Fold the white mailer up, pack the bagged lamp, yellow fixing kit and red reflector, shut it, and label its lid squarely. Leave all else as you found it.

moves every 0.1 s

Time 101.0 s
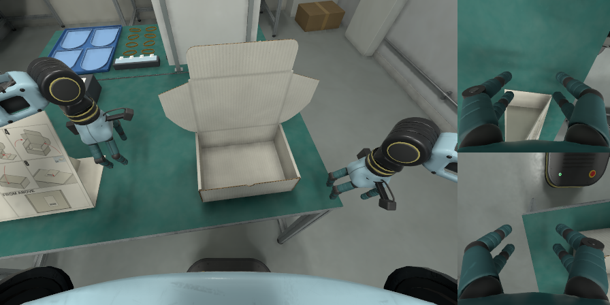C558 R585631298500600500400500501067t518459631i519542632m481541631r481459631e631556241 L428617323500600500529500404067t519542631i519459631m481458631r481541631e382552262 E500557

B500569436
B500572434
B500573433
B500574433
B500573433
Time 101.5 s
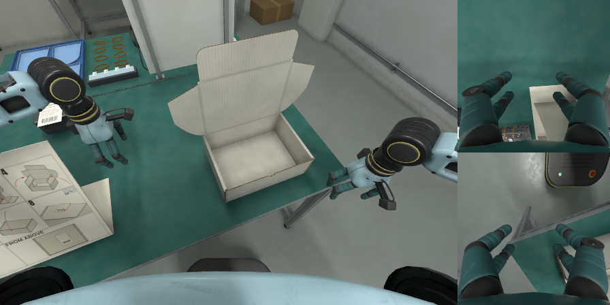C557 R585631299500600500400500501067t518459631i519542632m481541631r481459631e632556241 L428617323500600500529500404067t519542631i519459631m481458631r481541631e382552262 E500557

B500572434
B499570437
B499567440
B499562443
B500557447
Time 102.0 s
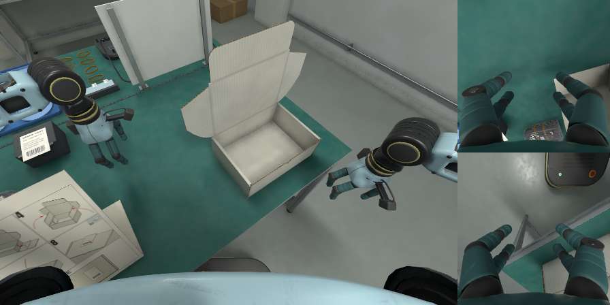C557 R586631299500600500400500501067t518459631i519542632m481541631r481459631e632556241 L428617323501600500529500404067t519542631i519459631m481458631r481541631e383552262 E500557

B499552453
B499546459
B499538465
B499531471
B499523478
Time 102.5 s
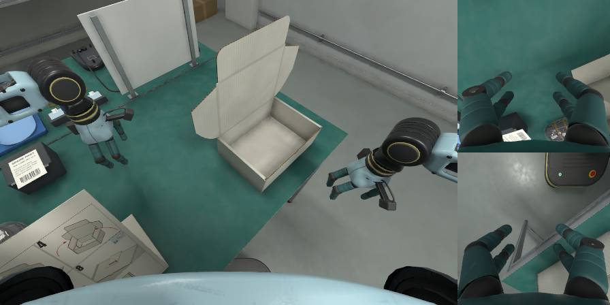C558 R586631298500600500400500501067t518459631i519542632m481541631r481459631e632556240 L428617323501600500529500404067t519542631i519459631m481458631r481541631e383552262 E500557

B499516486
B500507493
hold
hold
hold
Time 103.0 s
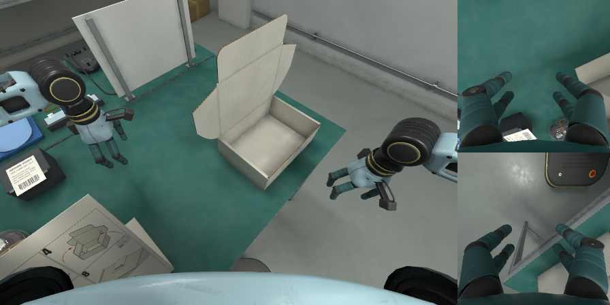C558 R585631298500600500400500501067t518459631i519542632m481541631r481459631e631556240 L428617323500600500529500404067t519542631i519459631m481458631r481541631e382552262 E500557

hold
hold
E505501
E526503
E558505
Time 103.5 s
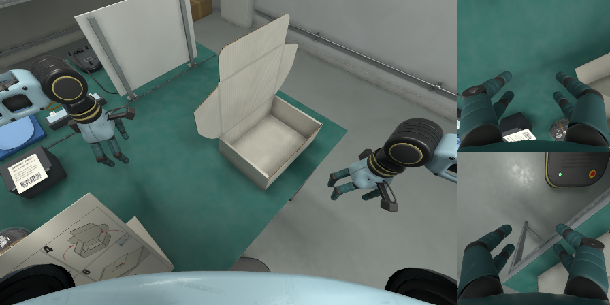C558 R587631296500600500400500503067t518459631i519542632m481541631r481459631e632556237 L430617325501600500527500404067t519542631i519459631m481458631r481541631e383552265 E501557

E590508
E610509
E609509
E588508
E554505
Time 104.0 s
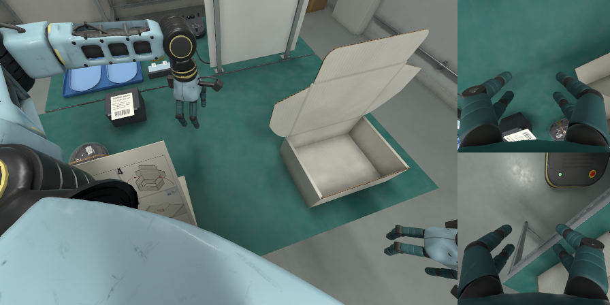C560 R609630249500600500414500551067t518459631i519542632m481541631r481459631e620555176 L484616349501600500478500402067t519542631i519459631m481458631r481541631e414551319 E530560

hold
hold
hold
hold
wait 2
L484501500t500508500i500492500m500492500r500508500
